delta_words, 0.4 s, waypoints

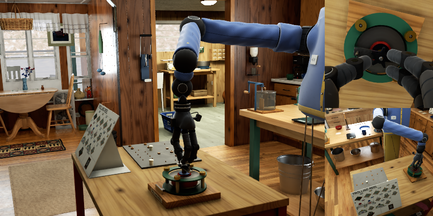R 68 409 1314, 0 100 -1, 49 -1 -87, 25, tips 0 -24 176, 15 23 178, -15 24 178. Base. Camera 1396, 0 17 99, 100 3 0

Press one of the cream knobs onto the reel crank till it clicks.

R up 1 tipaway 0 open 1t500500500i500500500m500499500 B500500500
